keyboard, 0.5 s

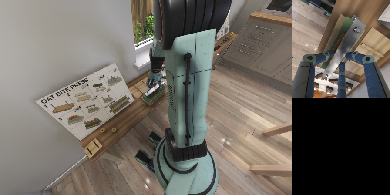R 58 531 486, 1 100 0, -68 0 74, 31, tips 0 -31 147, 17 12 144, -16 12 144. Base. Camera 628, 0 81 59, 100 0 0

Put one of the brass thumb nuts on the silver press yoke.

> a1 r7 z16 thumb 0 2 0 index 6 3 2 middle -7 2 3
